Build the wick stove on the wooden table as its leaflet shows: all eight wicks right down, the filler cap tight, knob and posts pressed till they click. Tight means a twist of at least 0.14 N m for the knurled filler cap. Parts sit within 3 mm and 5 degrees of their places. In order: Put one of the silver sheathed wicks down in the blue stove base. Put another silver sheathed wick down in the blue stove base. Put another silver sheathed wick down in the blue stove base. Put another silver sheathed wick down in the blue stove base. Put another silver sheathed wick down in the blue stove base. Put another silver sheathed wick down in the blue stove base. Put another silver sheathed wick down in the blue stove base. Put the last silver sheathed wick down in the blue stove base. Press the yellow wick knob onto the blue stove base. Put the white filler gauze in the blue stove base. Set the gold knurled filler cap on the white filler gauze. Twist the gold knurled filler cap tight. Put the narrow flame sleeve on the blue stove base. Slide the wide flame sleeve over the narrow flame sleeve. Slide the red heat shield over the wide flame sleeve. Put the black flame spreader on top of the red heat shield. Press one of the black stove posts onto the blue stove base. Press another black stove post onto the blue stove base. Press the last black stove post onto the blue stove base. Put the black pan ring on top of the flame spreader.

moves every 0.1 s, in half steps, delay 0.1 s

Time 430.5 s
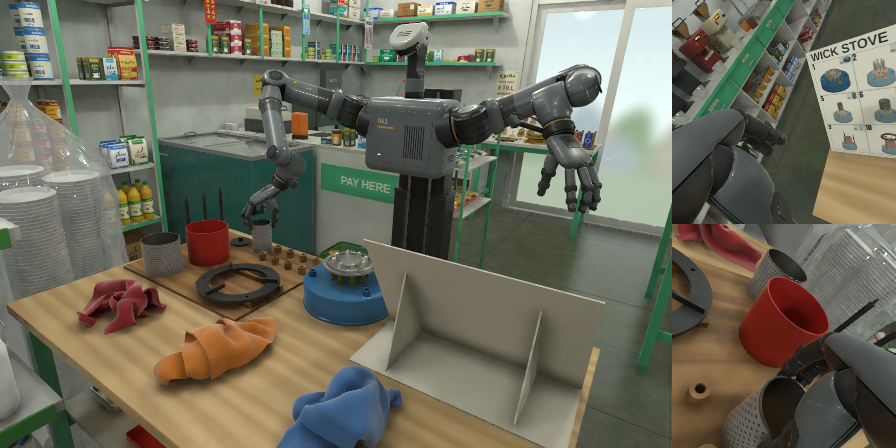C519 R442618584500600500402500482059t517510623i527585625m506586624r487540566e446511652 L623561475500600500482500598096t517513622i529394623m506393625r482393621e670503572

Rt500502500i500500499m500499500
Rt500508500i500499500m500497500r500500499
Rt501512499i500497500m500495500r500500497
Rt501511499i500495500m500494499
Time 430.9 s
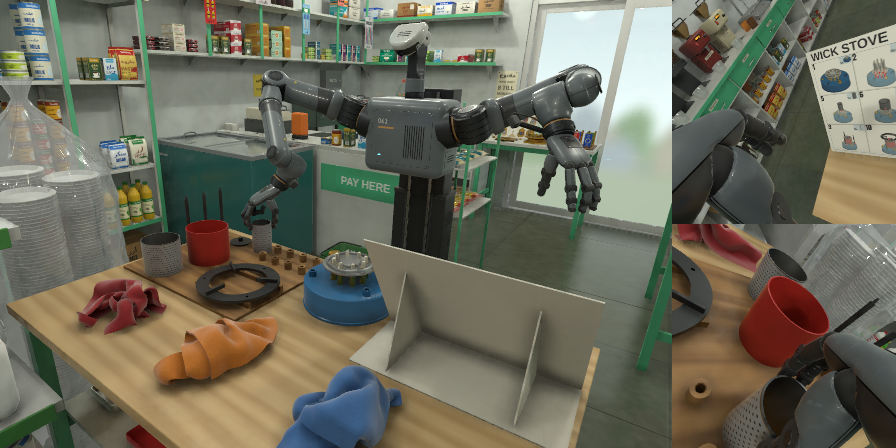C519 R442618584500600500402500482059t517510624i527585624m506586624r487540566e446511652 L623561475500600500482500598096t517513622i529394623m506393625r482393621e670503572

R500496500i500494500r500500497
R500482500t501510499m500493499r500500497
R504462498
R510444489r500500497
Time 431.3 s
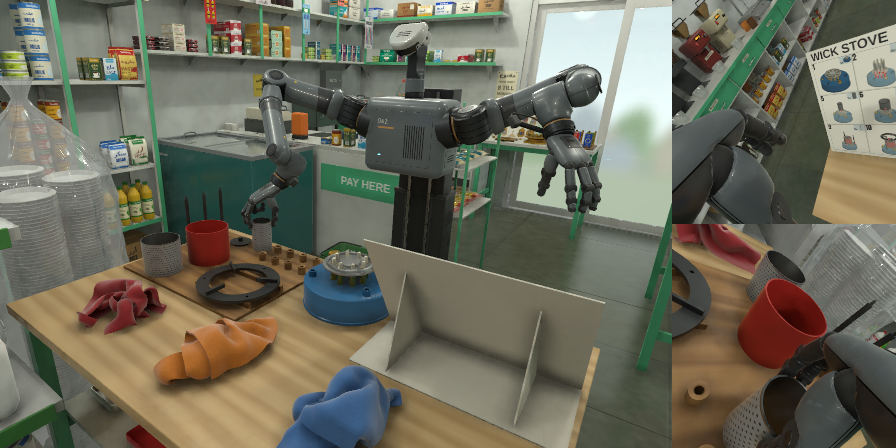C519 R442615584500600500402500482057t517511623i527584625m506585624r487540562e447511653 L623561475500600500482500598096t517513622i529394623m506393625r482393621e670503572

R522432476500498500500
R537432456500496500500r500501497e507472481
R551438440502496499500
R561446429502496499500
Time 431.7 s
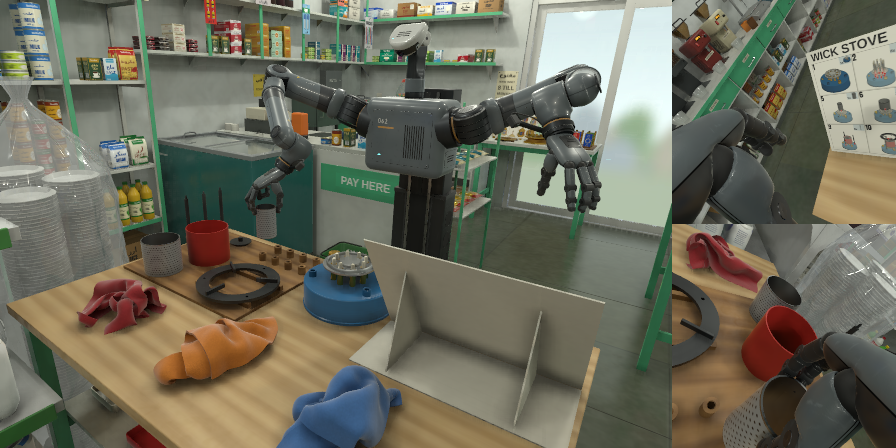C519 R448601577500600499402500480057t517511623i527584625m506585624r487541559e448506654 L623561475500600500482500598096t517513622i529394623m506393625r482393621e670503572

R566456425500494500500r500501499
R566466425500494500500
R568470424500496500500e518480407
R569474421500496500500r500501499e524482407
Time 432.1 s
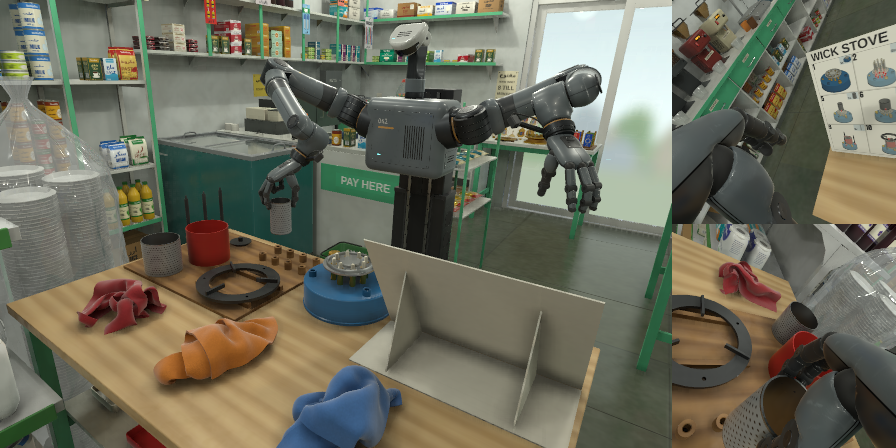C519 R462592560500600500403500476057t517511623i527584625m506585624r487542557e450501637 L623561475500600500482500598096t517513622i529394623m506393625r482393621e670503572

R569476421499494498500e530486413
R571478420499494498500e534496413
R569480421500496500500e538500416
R569484421500496500500
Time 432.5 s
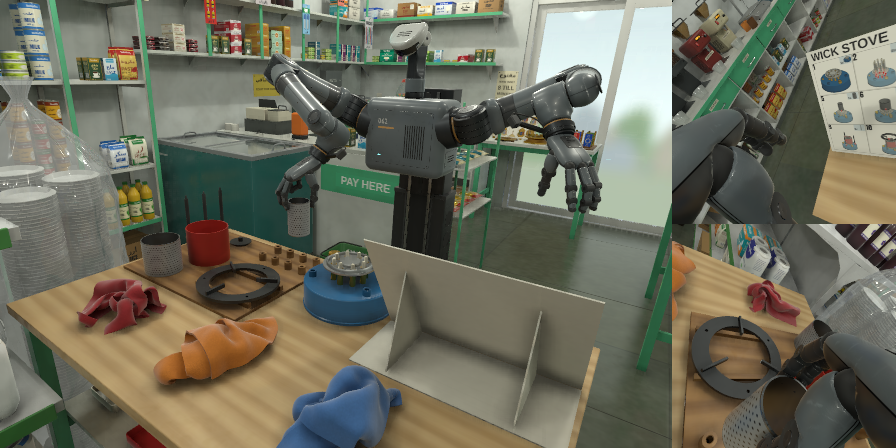C519 R478587542500600500404500473057t517511623i527584625m506585624r486543556e456499617 L623561475500600500482500598096t517513622i529394623m506393625r482393621e670503572

R571484420497494499500
R571484420497494499500
R570484423500494500500
R570488423
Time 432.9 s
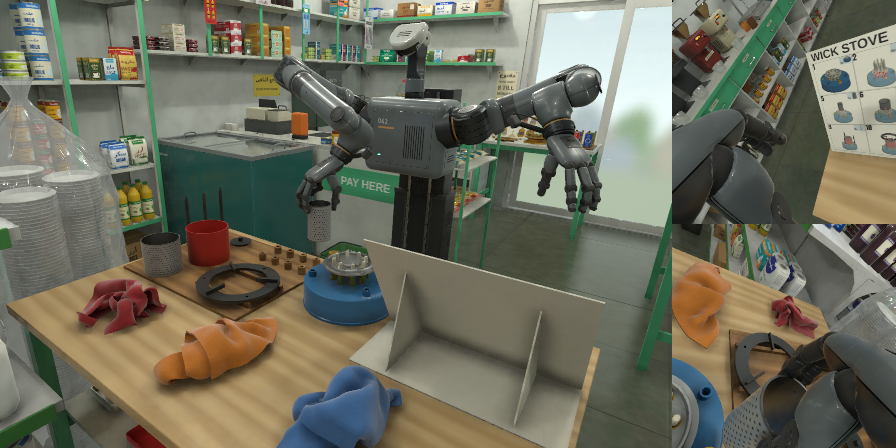C519 R493583525500600500405500469057t517511623i527584625m506585624r486543556e467500599 L623561475500600500482500598096t517513622i529394623m506393625r482393621e670503572

R568490424497496499500
R559494432497496499500
R549500444497496499500
R533508462498496501500
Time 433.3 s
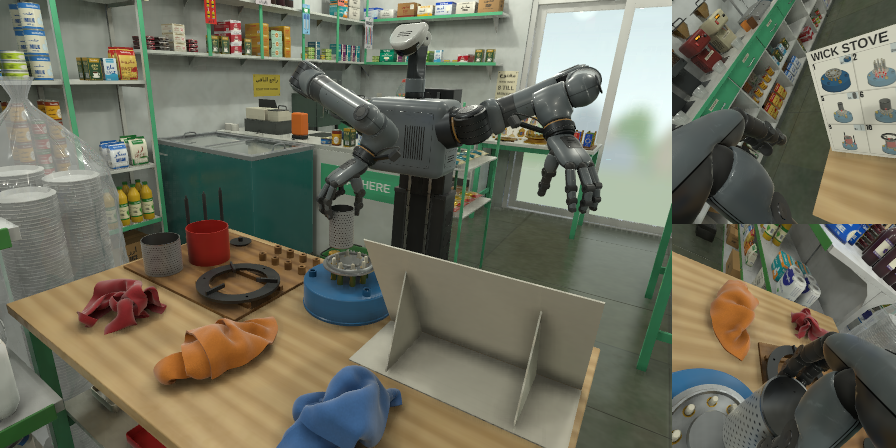C519 R507582508500600500406500467057t517511623i527584625m506585624r486543556e480504586 L623561475500600500482500598096t517513622i529394623m506393625r482393621e670503572

R519510475
R507506488
R501502497
hold
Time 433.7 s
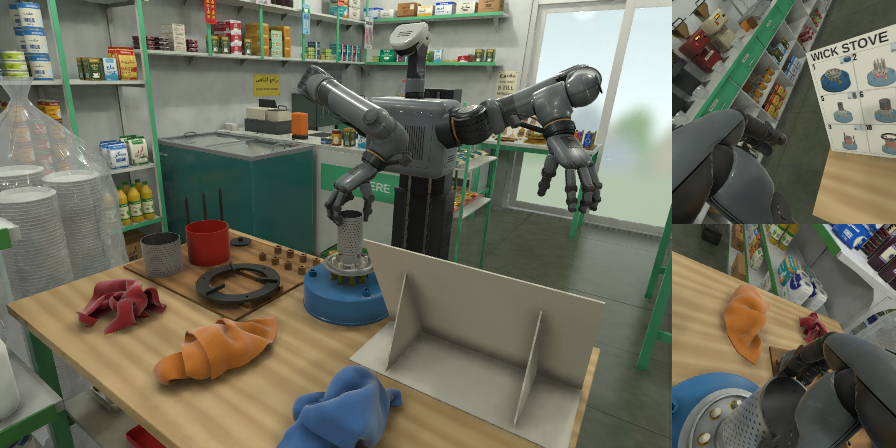C519 R511583504500600500406500465057t517511623i527584625m506585624r486543556e486507581 L623561475500600500482500598096t517513622i529394623m506393625r482393621e670503572

hold
R503514501497500499500
R504528500
R502528499t500511500
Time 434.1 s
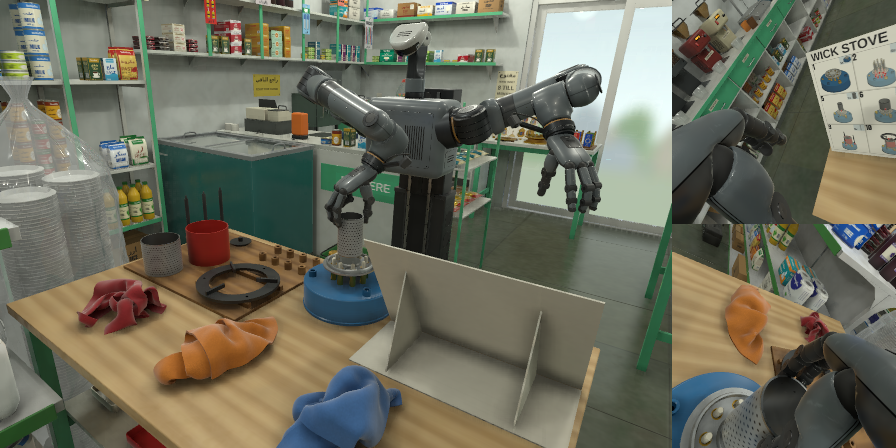C519 R511585504500600499406500465057t517511623i527584625m506585624r486543556e486508581 L623561475500600500482500598096t517513622i529394623m506393625r482393621e670503572

R500522500
R500514500
R500510500
R498510501
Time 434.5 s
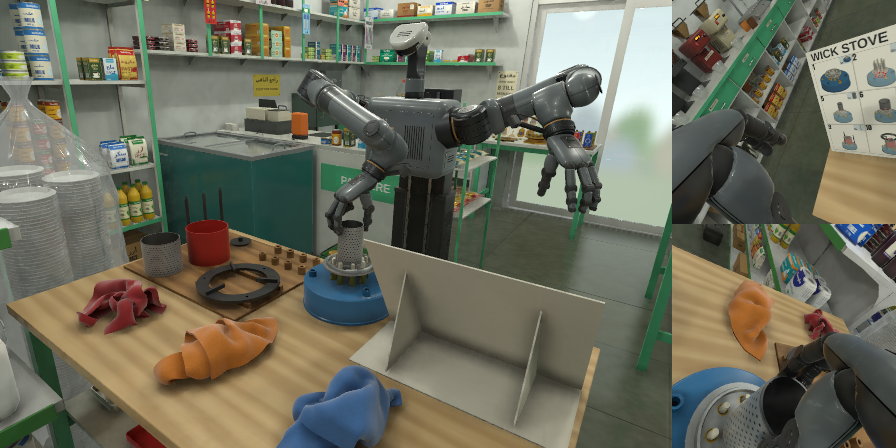C519 R511590503500600499406500465057t516511624i527584625m506585624r486543556e487510580 L623561475500600500482500598096t517513622i529394623m506393625r482393621e670503572

R499510503
R500506500
R500502500
hold
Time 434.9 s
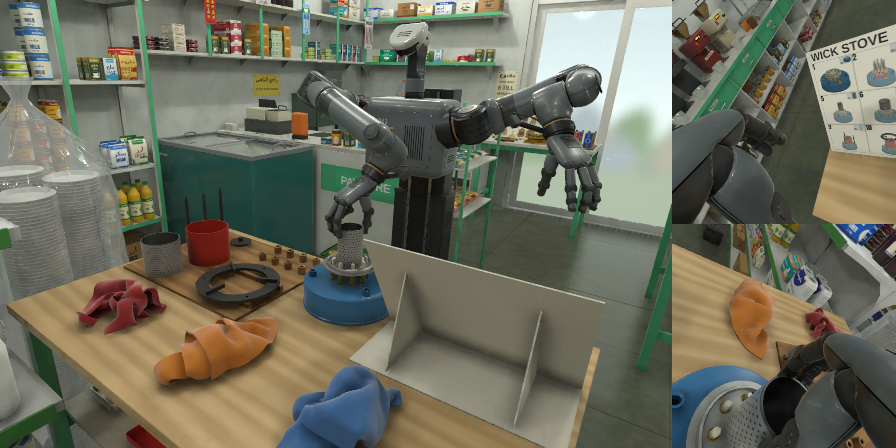C519 R511592504500600499406500465057t516511624i527584625m506585624r486543556e487511580 L623561475500600500482500598096t517513622i529394623m506393625r482393621e670503572

hold
Rt501508499i500497500m500496500
Rt500503500i500499500m500498500
Rt500499500i500501500m500501500
Rt500499500i500501500m500501500
Rt500498500i500502500m500502500
Rt500498500i500502500m500502500
Rt500494500i501506500m500506500r500499502
Rt500494500m500504500r500499505
Rr500498506
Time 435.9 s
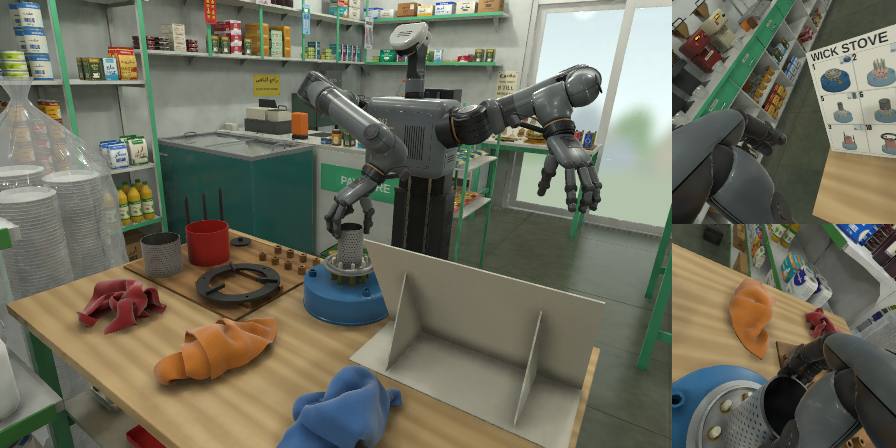C519 R511592504500600499406500465068t516506624i527589625m506591624r487542558e487511580 L623561475500600500482500598096t517513622i529394623m506393625r482393621e670503572

Rt501498500i500501500r500498506
R500498500r500499505
R500486500r500500504
R500472500
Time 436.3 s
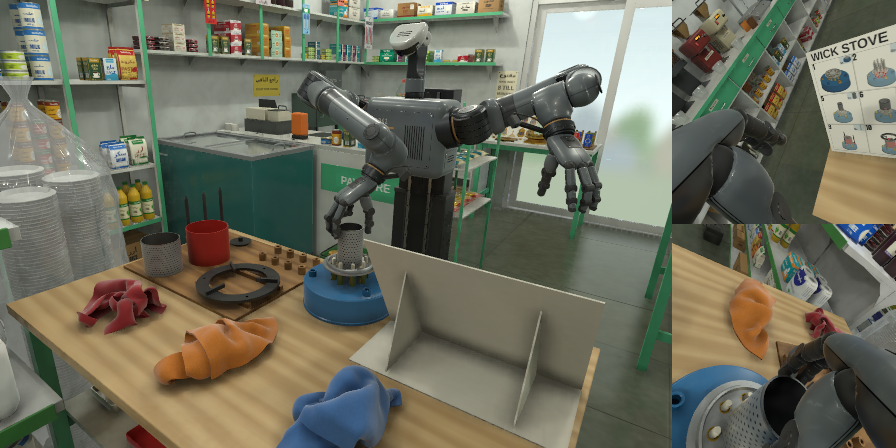C519 R511591504500600499406500465072t517503624i528591625m506592624r487540565e487511580 L623561475500600500482500598096t517513622i529394623m506393625r482393621e670503572

R500462500
R498460501
R498474501
hold
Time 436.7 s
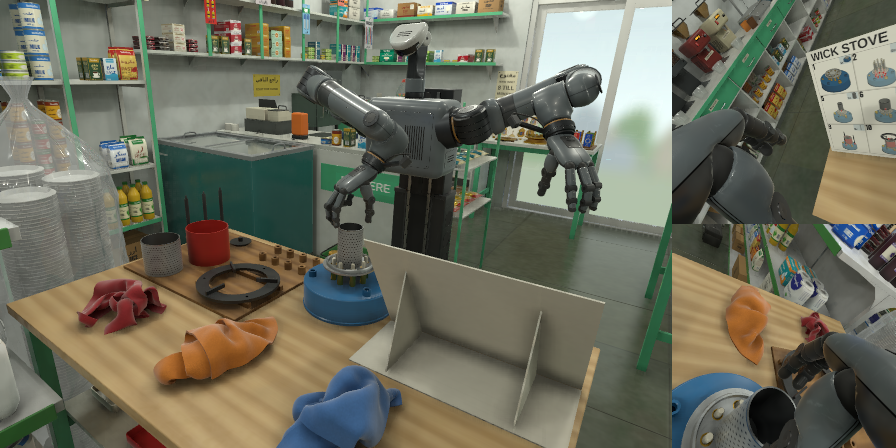C519 R511584504500600499406500465072t517502624i528591625m506592624r487540566e486508581 L623561475500600500482500598096t517513622i529394623m506393625r482393621e670503572

R500500500
hold
R498498501t500502500i500497500m500497500
R489490505t500507500i499491500m500491500
R476484509499502503500t500511500i499488500m500488500
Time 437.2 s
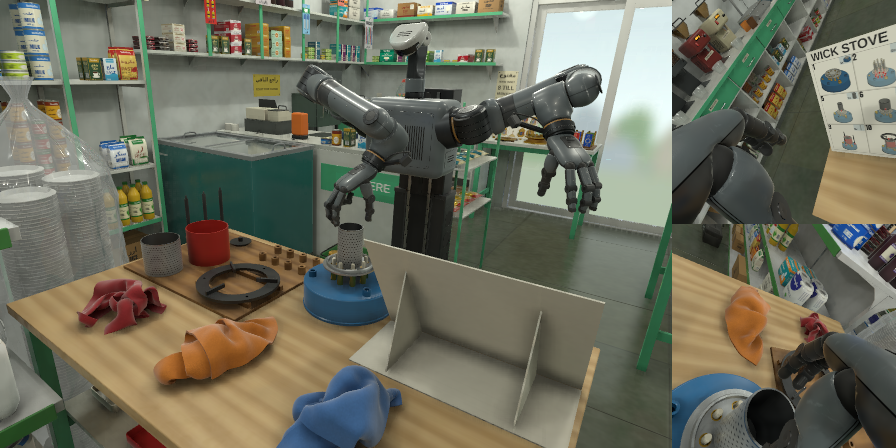C519 R511583504500600499406500465072t517503624i528591625m506591624r487540566e486507581 L623561475500600500482500598096t517513622i529394623m506393625r482393621e670503572

R456490514498504505500t500511500i499488500m500488500
R437498521498506505500t500510500i499488500m500488500
R422506528499506507500t500509500i499488500m500488500
R413512530500506509500t500509500i499489500m500489500
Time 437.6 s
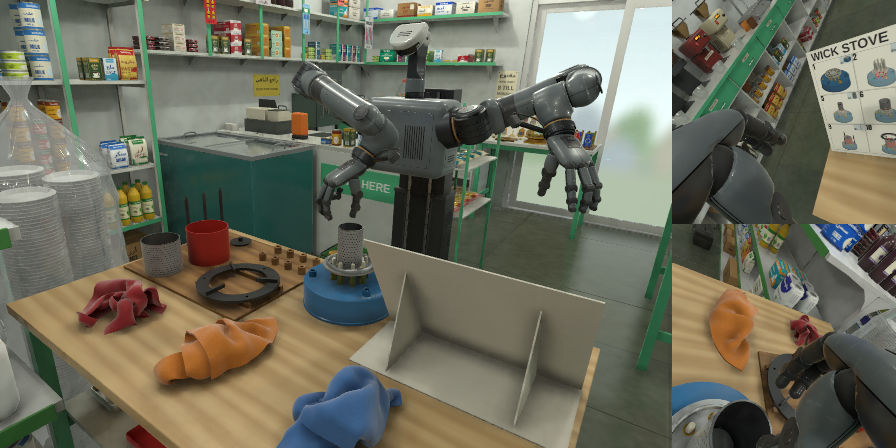C519 R502581507497600498405496468045t517515624i526576625m506577625r487540566e481505585 L623561475500600500482500598096t517513622i529394623m506393625r482393621e670503572

R406516531500508509500t500510500i499495500m500495500
R406518531499508507500t500500499m500499500
R409520532500506509500t500504499i500496499m500497499r500500499e467494533
R409520532500508509500t500504500i500498500m500498500r500500501
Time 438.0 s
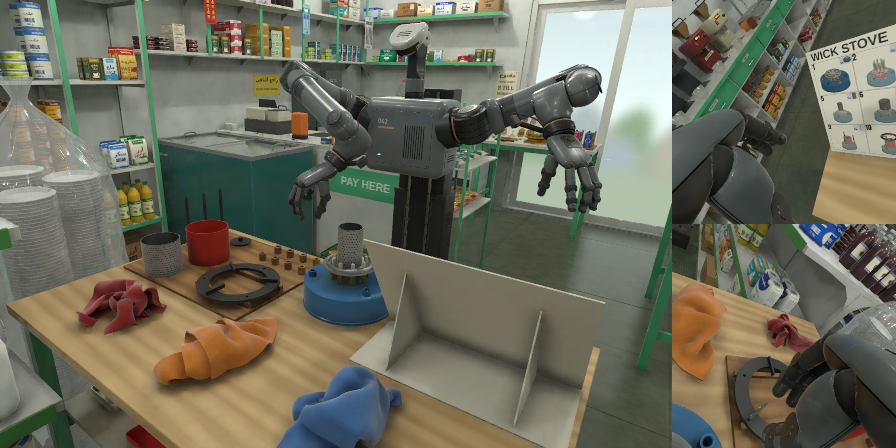C519 R482584513491600497404491473026t517524624i525567625m506567625r487540567e471504593 L623561475500600500482500598096t517513622i529394623m506393625r482393621e670503572

R408520530498508510500t500504500m500499500r500499500
R406522531498508510500t500506499i500497499m500498499r500500498
R409522532500508509500t499500500i500501500m500500501r500500499
R409524532500508509500t500500501i500501500m500500501r500500501
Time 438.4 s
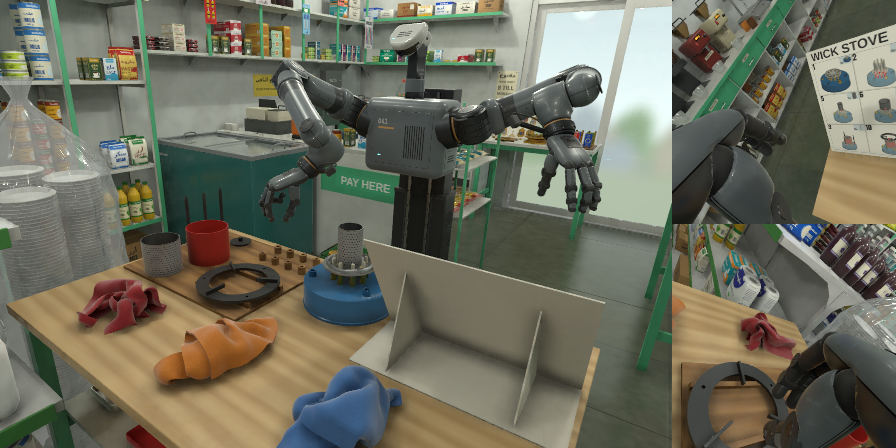C519 R461589520484599497404484479020t517528623i525564624m506565624r487540566e464504600 L623561475500600500482500598096t517513622i529394623m506393625r482393621e670503572

R408524530498506510500t500499501m500501501
R409524532498506510500r500500501
R409524532497508508500
R410524529497508508500
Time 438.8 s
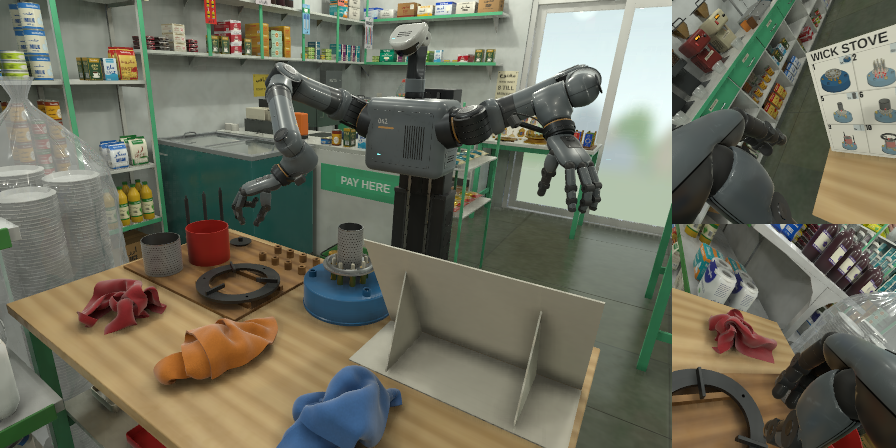C519 R440595528477597497404477484021t517528624i525565624m506565625r487540567e459506606 L623561475500600500482500598096t517513622i529394623m506393625r482393621e670503572

R408526530498508510500
R408524530498508510500
R409524532500508509500
R411524531500506509500
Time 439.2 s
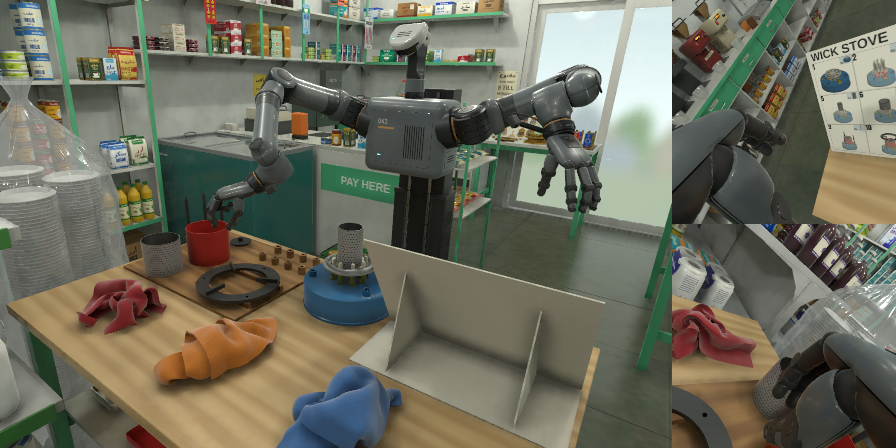C519 R420600534471596498405471490021t517528624i525565624m506566625r487540567e455510610 L623561475500600500482500598096t517513622i529394623m506393625r482393621e670503572

R411526531498506510500
R414524529497506508500
R425520524497506508500e496518500
R439516520499506507500
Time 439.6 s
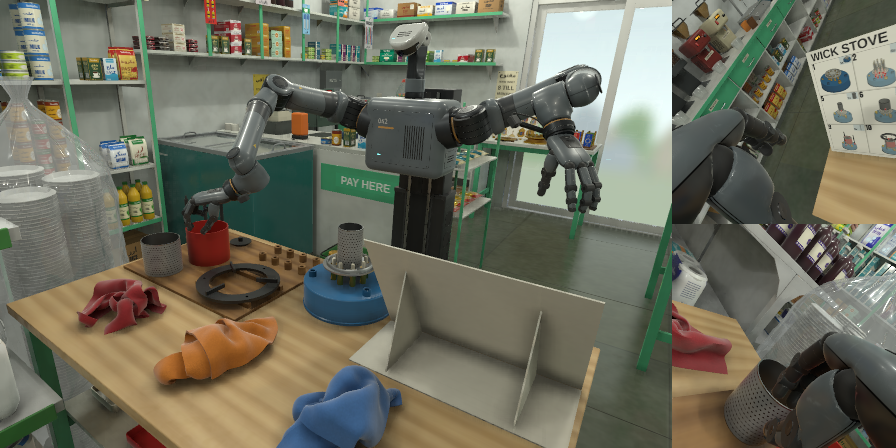C519 R400606541465594499407465495021t517528624i525565624m506566625r487540567e452516613 L623561475500600500482500598096t517513622i529394623m506393625r482393621e670503572

R456512514498504505500
R468508513
R483502506
R496502502501500502500
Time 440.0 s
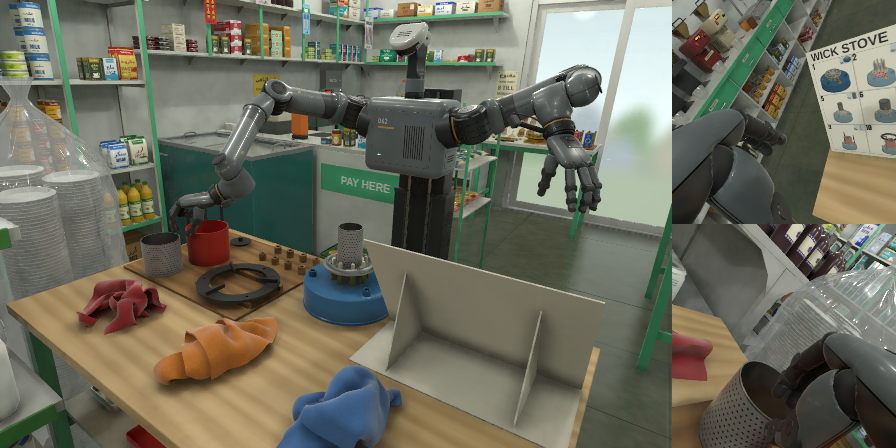C519 R389608545461592499408461498021t517528624i525565624m506566625r487540567e451519612 L623561475500600500482500598096t517513622i529394623m506393625r482393621e670503572

hold
hold
R497504499t500504499i500498500m500496499
R495510498500502500500t500506499i500496500m500494499
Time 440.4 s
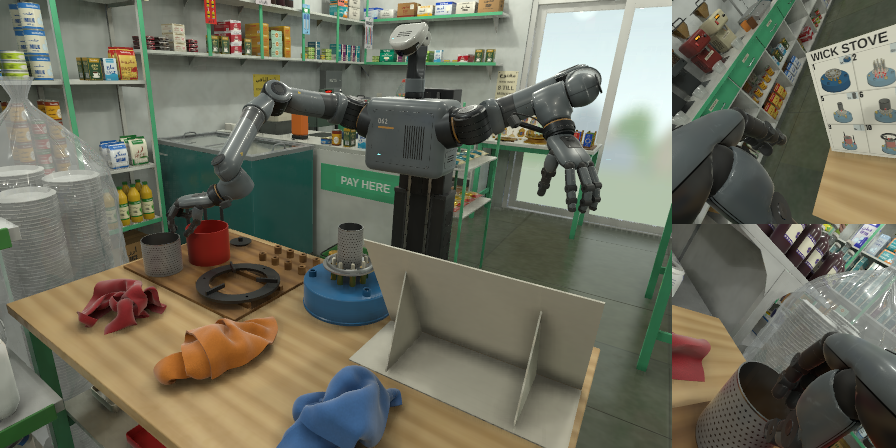C519 R388609545461592499408461498021t517528624i525565624m506566625r487540567e451519612 L623561475500600500482500598096t517513622i529394623m506393625r482393621e670503572

R494514496t500506500i500496500
R494518496i500496500m500496500
R496526497t500503500i500496500m500496500
R500530500t500504500i500495500m500496500
